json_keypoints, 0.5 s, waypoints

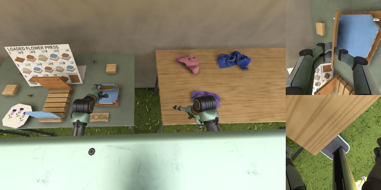R 300 -285 95, 0 -1 -100, -67 -74 1, 126, tips 0 -98 130, 12 96 133, -12 96 132. L 486 259 151, 74 -2 -67, -67 1 -74, 0, tips 0 8 145, 12 -8 145, -12 -8 145. Base. Camera 114 -3 803, 45 -1 -89, -3 -100 0
{"right": {"points": [300.1, -283.9, 214.9, 348.8, -230.2, 94.5, 251.3, -339.0, 95.3], "thumb": [0.0, -97.5, 129.7], "index": [11.5, 96.0, 132.5], "middle": [-11.5, 96.1, 132.5]}, "left": {"points": [397.2, 261.3, 231.2, 479.7, 259.3, 143.5, 493.1, 259.1, 158.4], "thumb": [0.0, 8.4, 144.6], "index": [11.5, -7.6, 145.4], "middle": [-11.5, -7.8, 145.4]}, "base": [0.0, 0.0, 0.000]}

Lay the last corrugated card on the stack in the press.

{"right": {"points": [299.7, -282.3, 215.2, 348.8, -229.3, 94.7, 251.3, -338.1, 95.6], "index": [11.5, 97.1, 131.7], "middle": [-11.5, 97.2, 131.7]}, "left": {"points": [370.2, 261.6, 169.1, 453.0, 260.1, 81.6, 466.3, 259.8, 96.5], "thumb": [0.0, -5.4, 137.6], "index": [11.5, 1.7, 141.4], "middle": [-11.5, 0.5, 142.2]}, "base": [0.1, 0.2, 0.000]}
